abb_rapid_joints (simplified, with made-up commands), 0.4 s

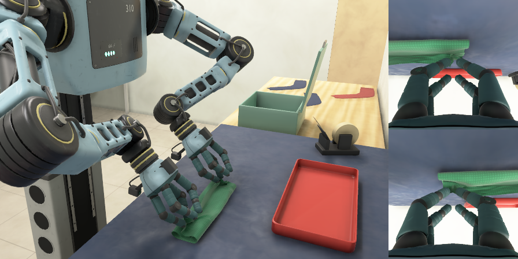R joints 58 40 -119 131 -6 -90 21, 349 -110 50, 71 1 -71, -1 100 0, 9, tips 19 -13 130, 19 12 130, -19 11 130, -19 -11 131. L joints 63 33 -124 130 -2 -93 28, 346 99 49, 71 1 -70, -1 100 0, 9, tips 18 13 131, 19 -12 131, -19 -11 131, -19 11 131. Torso joints 812. Base. Camera 623 -688 485, -39 85 -35, 91 42 1
T_ROB_R: MoveAbsJ [57.8,39.9,-118.8,131.4,-6.3,-89.8,21.2], v10, fine, tool0;
T_ROB_R: g_MoveTo 9.0;
T_ROB_R: Set_thumb [19.0,-13.0,130.4];
T_ROB_R: Set_index [18.6,12.2,130.3];
T_ROB_R: Set_middle [-18.6,11.4,130.3];
T_ROB_R: Set_ring [-18.6,-11.2,130.5];
T_ROB_L: MoveAbsJ [62.8,33.4,-123.8,130.0,-2.3,-93.3,28.1], v10, fine, tool0;
T_ROB_L: g_MoveTo 8.9;
T_ROB_L: Set_thumb [18.4,12.8,130.8];
T_ROB_L: Set_index [18.6,-12.3,130.6];
T_ROB_L: Set_middle [-18.6,-11.3,130.9];
T_ROB_L: Set_ring [-18.6,11.2,130.6];
Set_torso [811.7];
Set_base [0.0,0.0,0.0];

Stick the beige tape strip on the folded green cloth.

T_ROB_R: MoveAbsJ [63.3,44.2,-110.8,134.8,16.6,-84.2,12.9], v80, fine, tool0;
T_ROB_R: g_MoveTo 47.5;
T_ROB_R: Set_thumb [18.6,-33.6,131.0];
T_ROB_R: Set_index [18.6,33.8,130.8];
T_ROB_R: Set_middle [-18.6,33.8,130.8];
T_ROB_R: Set_ring [-18.6,-33.7,131.0];
T_ROB_L: MoveAbsJ [68.9,39.1,-116.4,134.1,18.7,-85.6,20.4], v80, fine, tool0;
T_ROB_L: g_MoveTo 15.4;
T_ROB_L: Set_thumb [18.4,15.6,131.2];
T_ROB_L: Set_index [18.6,-16.1,131.4];
T_ROB_L: Set_middle [-18.6,-15.3,131.4];
T_ROB_L: Set_ring [-18.6,14.7,131.2];
Set_torso [810.8];
Set_base [-0.1,0.1,0.0];
